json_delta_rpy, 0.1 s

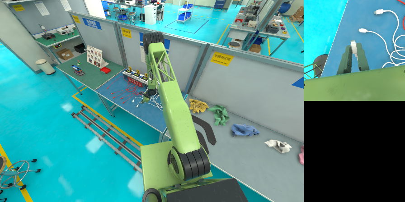R 747 173 128, 5 49 -87, 99 -12 -1, 15. Base. Head -10 52. Camera 14 182 1088, 61 -11 -79, -17 -99 0

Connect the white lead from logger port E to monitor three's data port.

{"arm": {"position": {"x": 24.6, "y": 4.8, "z": 3.0}, "rotation": {"roll": 0.0, "pitch": 0.0, "yaw": -6.5}, "grip": 0.00}}
